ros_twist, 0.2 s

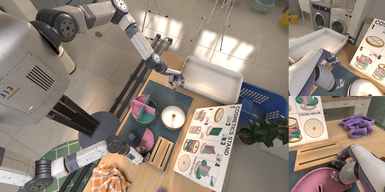R 526 7 41, 34 48 -81, 81 -58 0, 14, tips 15 33 124, 24 61 125, 6 61 125, -10 40 66, -21 39 59. L 543 423 163, 54 -46 -71, -65 -76 0, 32, tips 15 -23 124, 24 -70 125, 6 -70 125, -10 -41 66, -21 -39 59. Camera 550 -33 922, -20 37 -91, 90 44 -1

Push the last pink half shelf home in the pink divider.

right_twist: {linear: {x: 0.008, y: 0.011, z: -0.033}, angular: {x: 0.00, y: 0.00, z: 0.00}}
right_gripper: {position: 0.014}
right_thumb: {thumb_x: 0.000, thumb_y: 0.000, thumb_z: 0.000}
right_index: {index_x: 0.000, index_y: 0.000, index_z: 0.000}
right_middle: {middle_x: 0.000, middle_y: 0.000, middle_z: 0.000}
right_ring: {ring_x: 0.000, ring_y: 0.000, ring_z: 0.000}
right_little: {little_x: 0.000, little_y: 0.000, little_z: 0.000}
left_twist: {linear: {x: 0.000, y: 0.000, z: 0.000}, angular: {x: 0.00, y: 0.00, z: 0.00}}
left_gripper: {position: 0.032}
left_thumb: {thumb_x: 0.000, thumb_y: 0.000, thumb_z: 0.000}
left_index: {index_x: 0.000, index_y: 0.000, index_z: 0.000}
left_middle: {middle_x: 0.000, middle_y: 0.000, middle_z: 0.000}
left_ring: {ring_x: 0.000, ring_y: 0.000, ring_z: 0.000}
left_little: {little_x: 0.000, little_y: 0.000, little_z: 0.000}
